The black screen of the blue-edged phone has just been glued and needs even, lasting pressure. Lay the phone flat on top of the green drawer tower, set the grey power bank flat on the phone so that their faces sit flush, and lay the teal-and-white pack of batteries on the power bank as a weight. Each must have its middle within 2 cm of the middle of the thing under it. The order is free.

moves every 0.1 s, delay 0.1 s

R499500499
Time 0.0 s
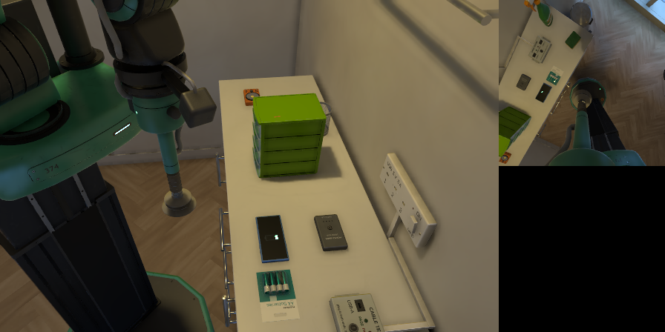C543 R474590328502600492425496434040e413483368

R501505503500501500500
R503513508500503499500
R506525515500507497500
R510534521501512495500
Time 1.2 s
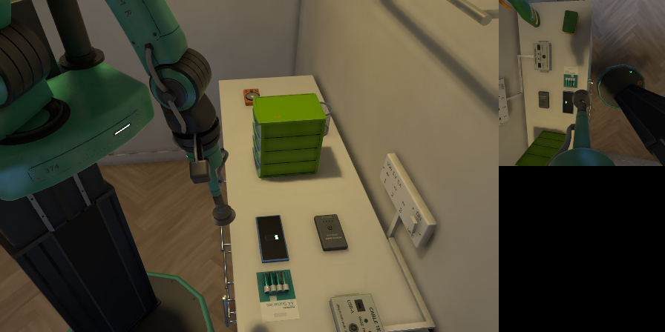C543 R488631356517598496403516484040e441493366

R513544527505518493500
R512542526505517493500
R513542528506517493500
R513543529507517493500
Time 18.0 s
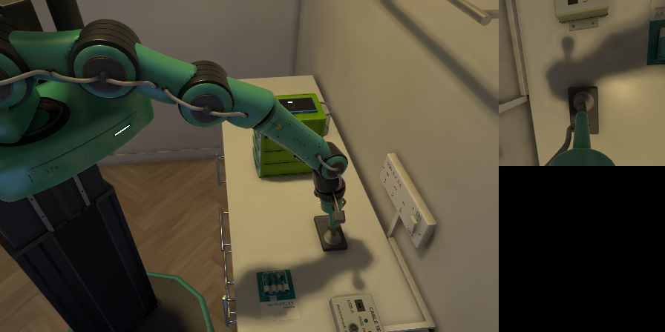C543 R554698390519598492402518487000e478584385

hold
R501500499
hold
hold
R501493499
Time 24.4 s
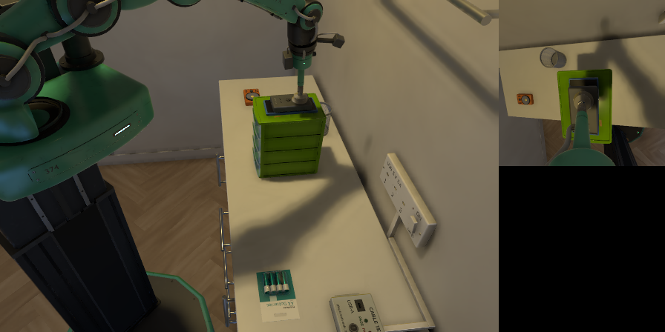C543 R534641469508598519514518403040e468544415

R499500498500500500500
R497495496
R496489494
R494483487501503499500
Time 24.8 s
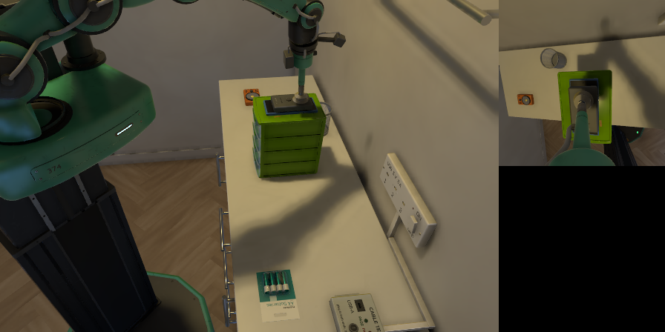C543 R534639469508598519514518403040e467541415

R492479478502507498500
R490482468503510495500
R488492460504512491500
R487502457504514490500
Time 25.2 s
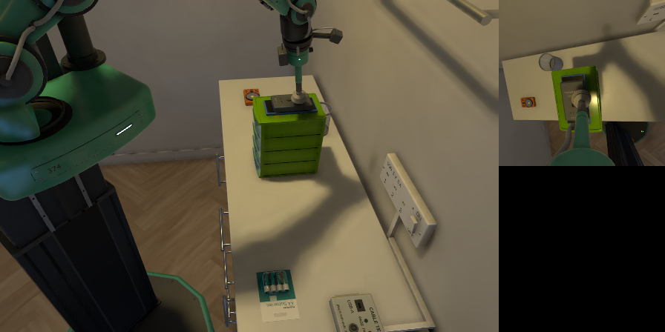C543 R531633457518596522503522402040e461524407

R487509456504516490500
R488513457504517491500
R489515457504517493500
R490515462504516495500
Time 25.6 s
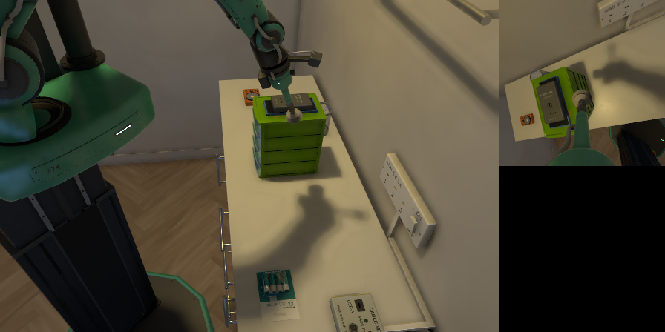C543 R526638439535591522483529406040e455516400

R492513469504513496500
R493512474503511496500
R494511475504510497500
R494511475504509497500
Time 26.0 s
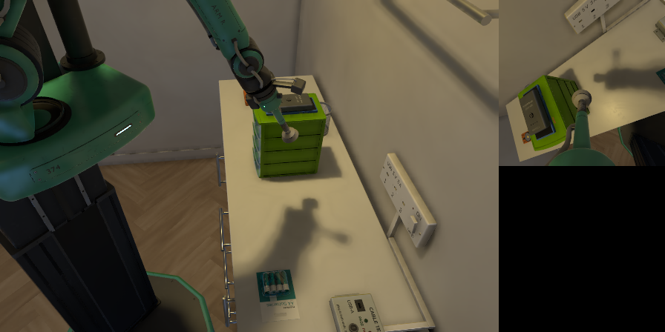C543 R523643428543588519469535412040e454517396

R495511476504508498500
R495511477504509498500
R494512476505510498500
R492516469505514498500
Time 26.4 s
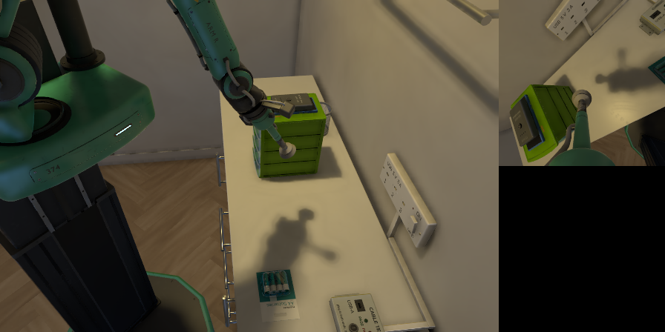C543 R522648419549585519459542419040e455519393

R490520462506517500500
R489523460506518502500
R490524460505518503500
R490524461504518505500
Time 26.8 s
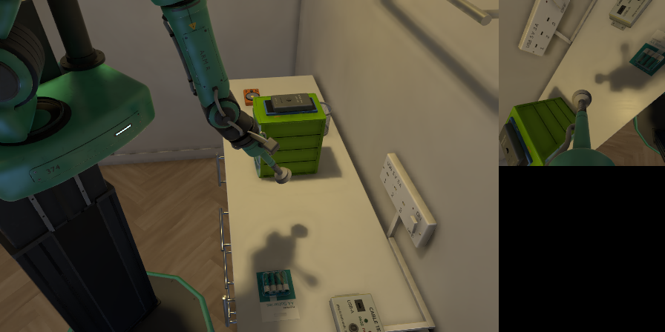C543 R518658403551585514440547435040e459524387

R490523461504518506500
R490523462504518506500
R490524462503518506500
R490525463503518507500
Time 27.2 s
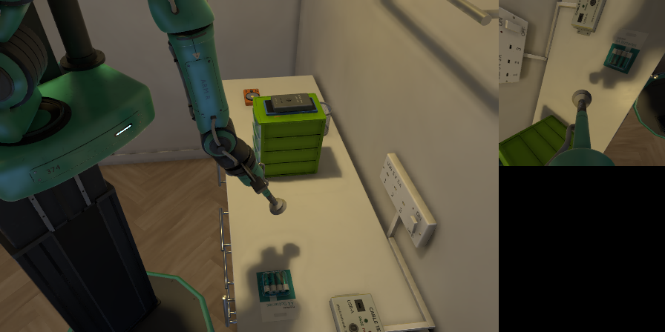C543 R514668387546589507421544456040e464531380

R490525463503518507500
R490525463503519506500
R490524464503518504500
R491522467502516503500
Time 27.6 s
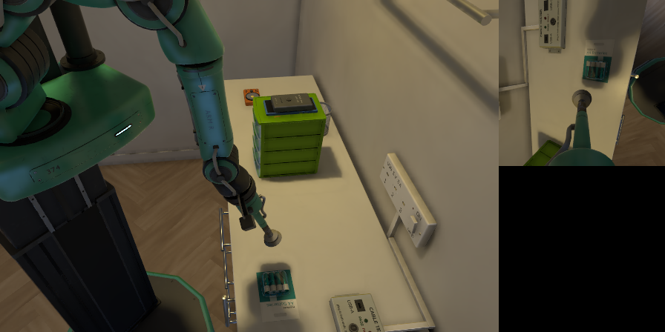C543 R511679372538592500409538480040e468538372

R492519471501512502500
R494513479500508501500
R496508487500505500500
R497503494
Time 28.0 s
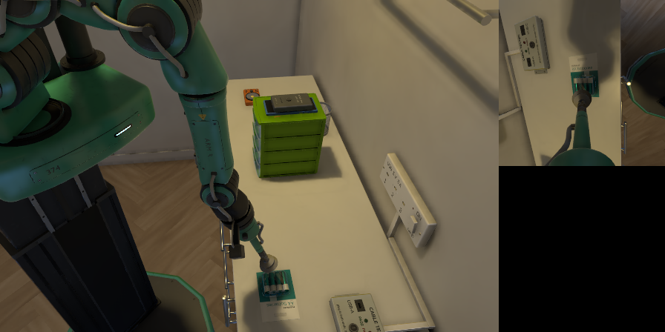C543 R509685362536593496407536493040e469544367

hold
hold
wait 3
R498498500
hold
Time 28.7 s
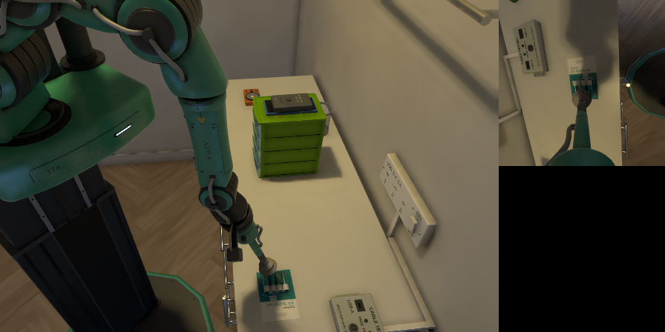C543 R509685362536593496407536494040e469544366

hold
hold
R502506499500500503500
R505512499501500506500
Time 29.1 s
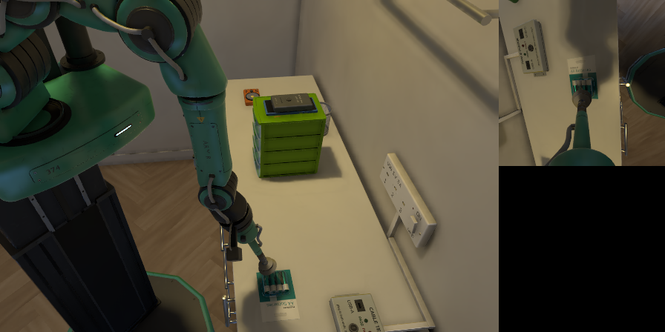C543 R509686362535594496406535494040e470544366

R507516499501500508500
R507517499501500509500
R506516500501500508500
R504514499501500506500
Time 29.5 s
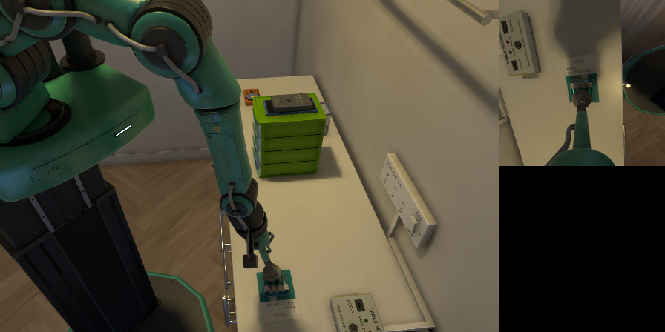C543 R512693362524597497403523494040e473551366

R504511499
R504508499500500501500e507510499
R503506499
R503505499
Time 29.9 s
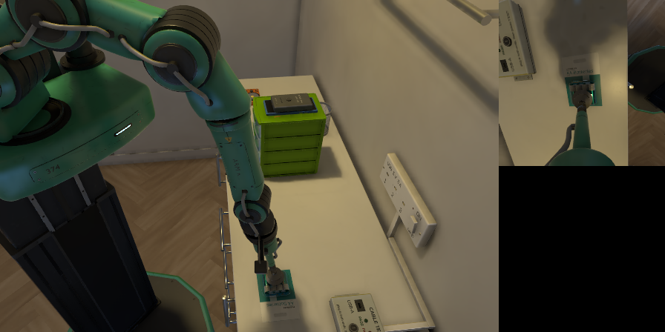C543 R514697362520598498402520494040e475555366

R501503499
hold
hold
R499500499500500500460
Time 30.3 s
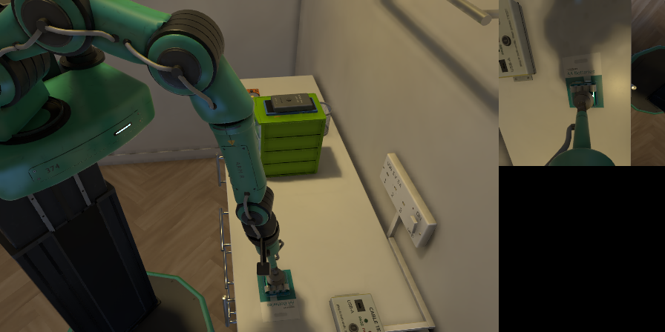C543 R515698362521598498402520494040e476556366

hold
hold
hold
hold
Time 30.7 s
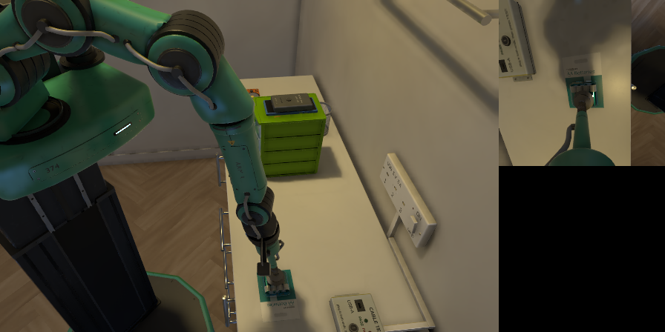C543 R514698362520598498402520494000e476556366

R501499499
R502500499
hold
hold
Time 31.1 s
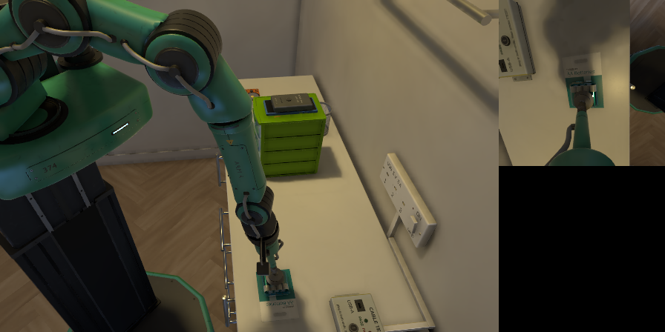C543 R515698362520598498402520494000e476556366

hold
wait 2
R501501499
R502501499
hold
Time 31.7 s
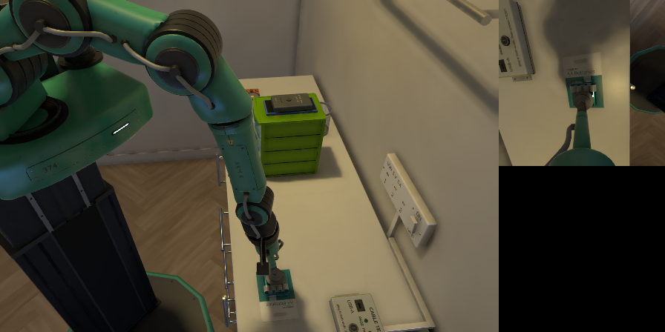C543 R515698362520598498402520494000e477556366

hold
hold
R501494499
R501486500500499499500
R502475506499496498500
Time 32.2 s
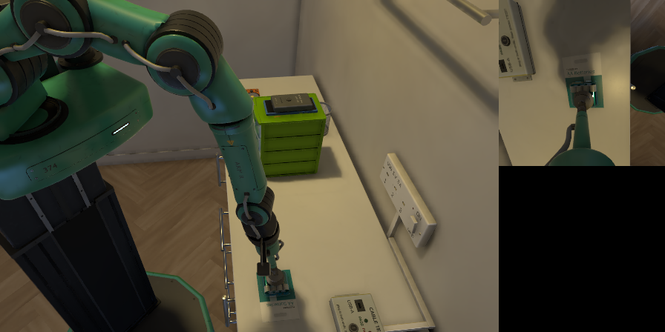C543 R515696362520598498402520494000e476554366

R501468514499492496500
R501463523498488493500
R501462529498485491500
R502463533498484489500
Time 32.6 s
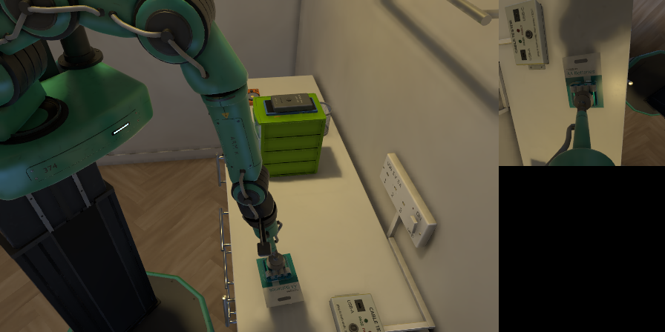C543 R515683369527596499405526481000e473540372

R503465533498484488500
R502467534498484488500
R503467534498484488500
R503468536499484489500
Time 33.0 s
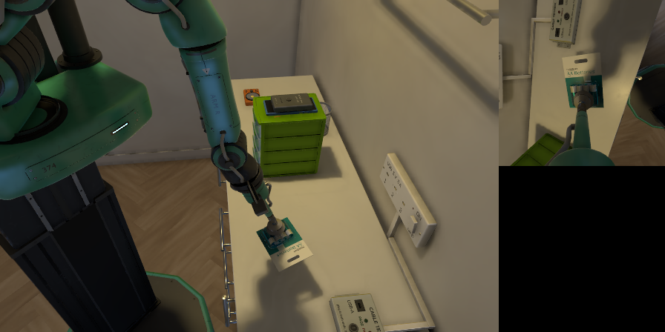C543 R515668383542591503418539459000e466529380

R503468537498483491500
R503469538497482493500
R504469539497482495500
R504470540496482498500
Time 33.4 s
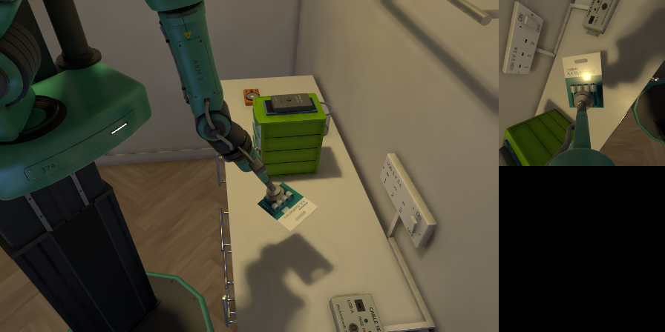C543 R515654399550586511435546439000e459519387

R503471541495482501500
R503473541495482504500
R503474542495482505500
R504475541494482506500e484488511
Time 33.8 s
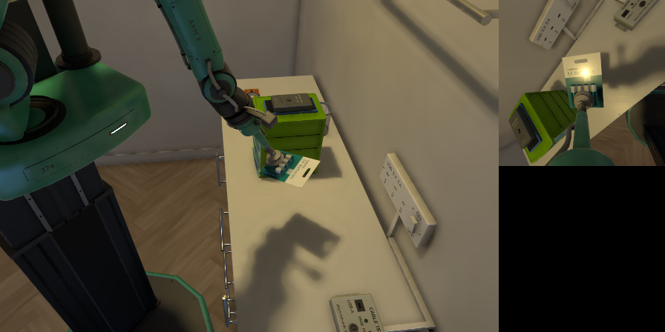C543 R515642415544588517452539421000e452511392

R504476542495483505500
R502478545496482504500
R501479548498481504500
R502482548499481504500
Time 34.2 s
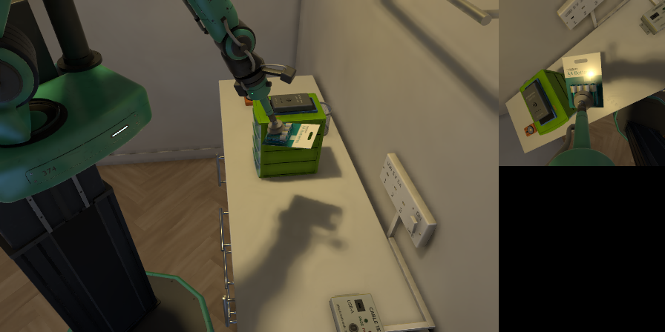C543 R515632433533592519471529409000e449509397

R503485548499481505500
R503491548498482507500
R503496548497484508500
R502505544497486507500
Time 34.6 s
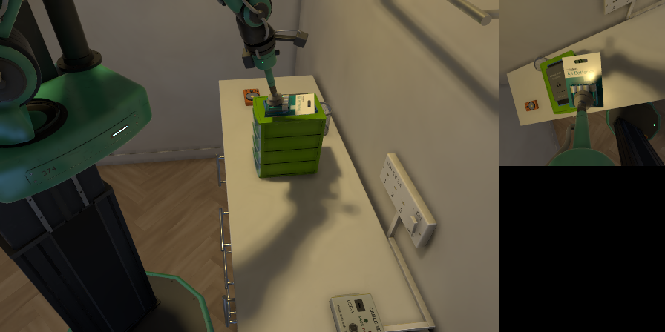C543 R515627453519596522494523403000e452514405

R502510537498488505500
R502513526500492503500
R502510516501496501500
R501506507
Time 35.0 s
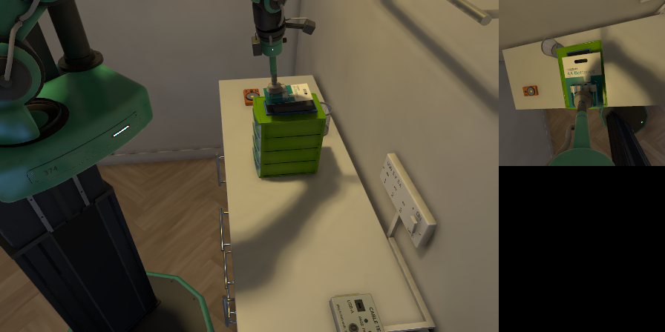C543 R516631467510598520507519402000e456523413

hold
R501501500502500500500
hold
hold
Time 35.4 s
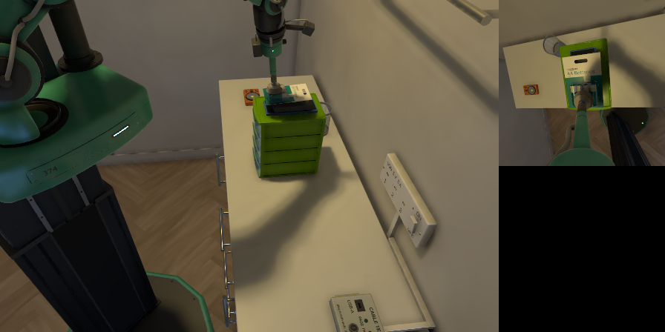C543 R515632468510597521507520402000e456523413

hold
R502500500
R503500501
hold
R503501501
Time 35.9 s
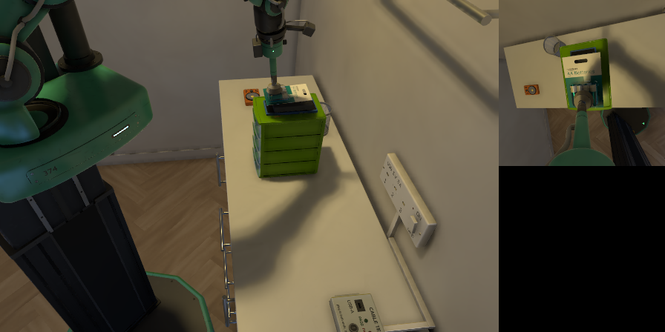C543 R516631468510597521507520402000e456524413

hold
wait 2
R501501500
R501503500501499500500
R502505500
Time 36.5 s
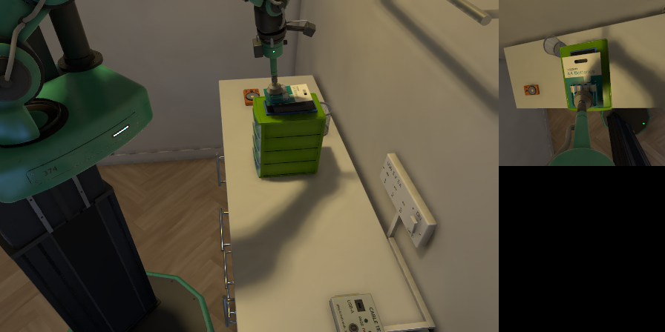C543 R516632468510597521508520402000e457524413

R502506500
R502505501
R501504501
hold
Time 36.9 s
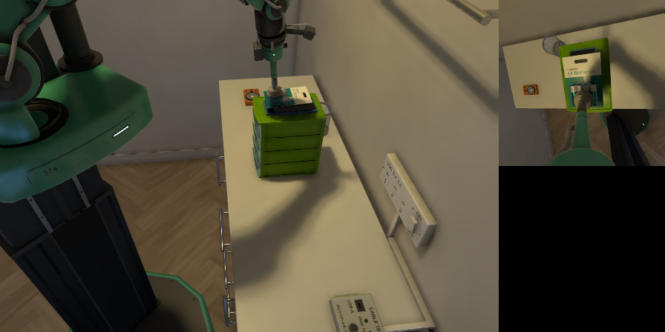C543 R516634468509597521508520402000e457525413

R501502500
R502502500
R502503500
hold
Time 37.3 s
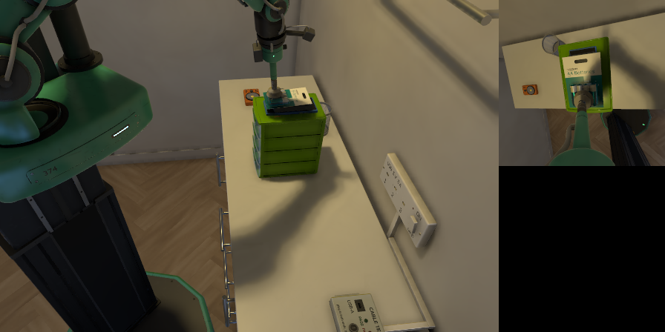C543 R516635468509597521508520402000e457526413

R501502500
R501502500
R501503501
R502503501
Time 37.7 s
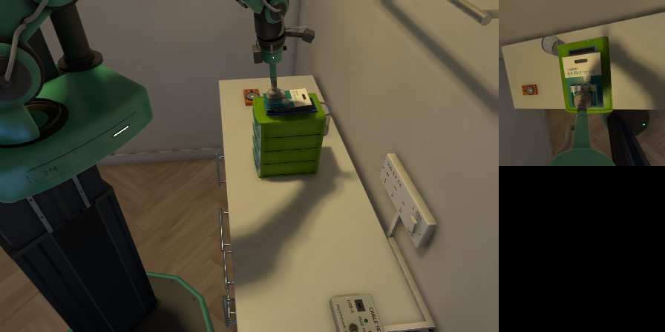C543 R516635468510597521508520402000e457526414

hold
R502500500
hold
hold
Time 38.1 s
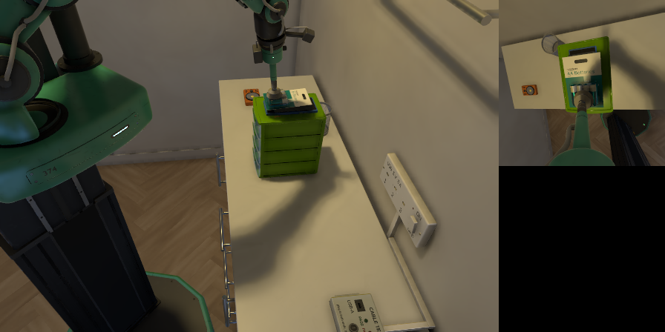C543 R516635468510597521508520402000e457526414

hold
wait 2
R501501500500500501530
hold
hold
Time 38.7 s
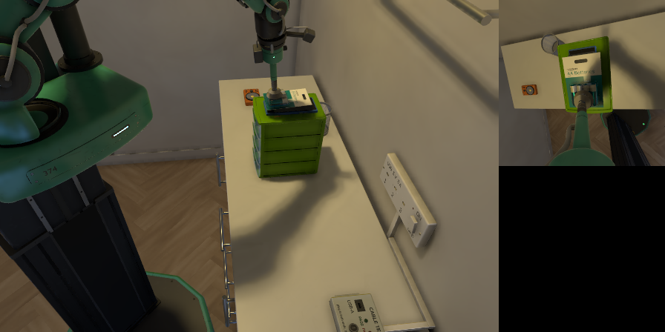C543 R516635468509597521508520402040e458526414

hold
hold
hold
R497495496
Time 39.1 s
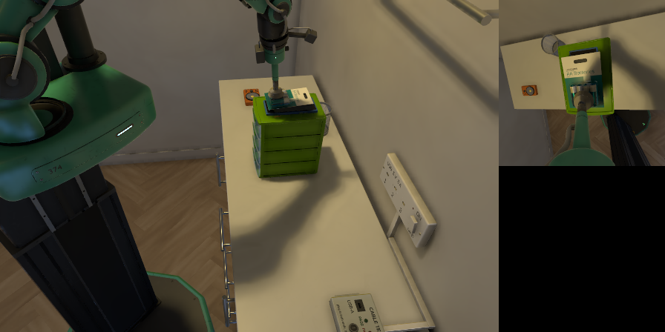C543 R517636468509597521508520402040e457525413

R497490494
R494481490500500497500
R487473485502501493500
R478466481503501489500
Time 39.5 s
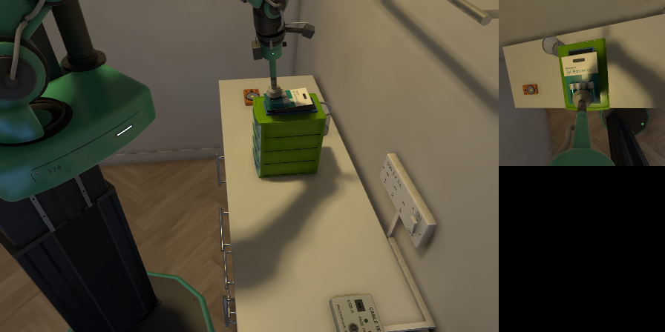C543 R514629465513597522508521403040e452517410

R470464477504501486500
R470467479504500487500
R475475483503500491500
R485484489501500495500
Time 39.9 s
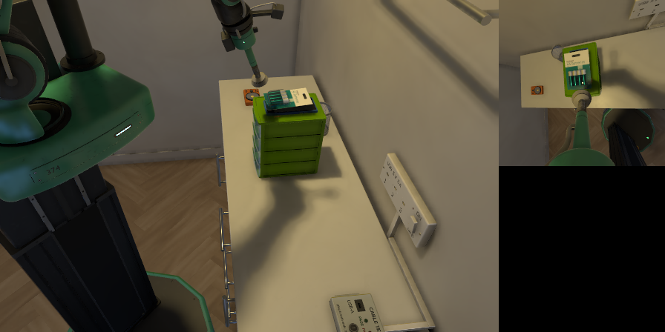C543 R502616456530591528512525404040e436501399

hold
hold
hold
hold
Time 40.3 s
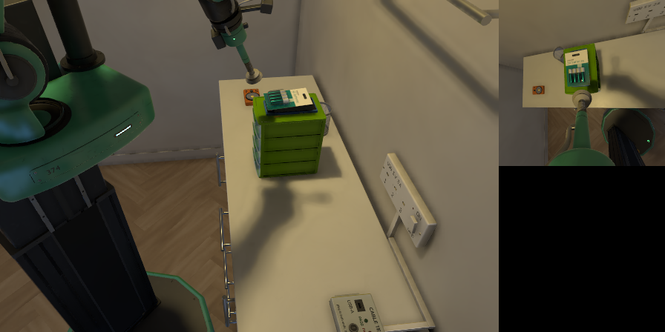C543 R501615456532591527512525404040e434500398

hold
R499499498
R498498497
R498498497
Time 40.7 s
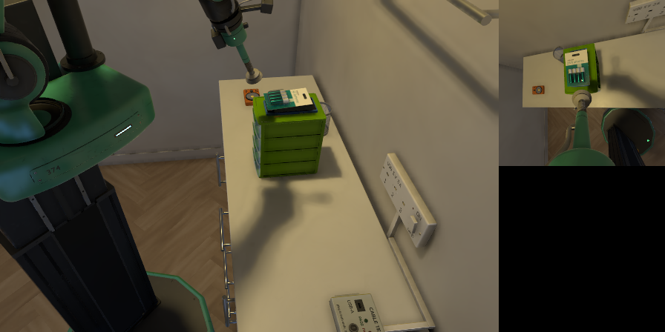C543 R501614455532591527512525404040e434500398

R498498497
hold
hold
hold
